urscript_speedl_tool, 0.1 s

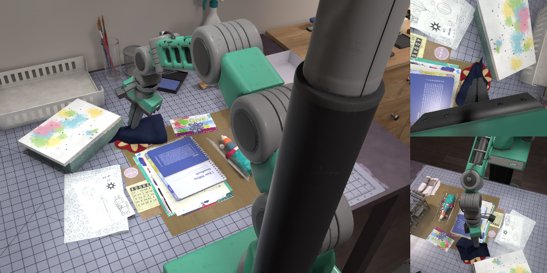R -183 774 938, -28 94 18, -79 -33 52, 2. Camera 1624, 3 66 75, 100 -4 0

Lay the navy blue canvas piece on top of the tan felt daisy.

speedl(in_tool([0.004, 0.059, -0.020, -0.41, 0.00, -0.04]), a=5)
rq_move(255)
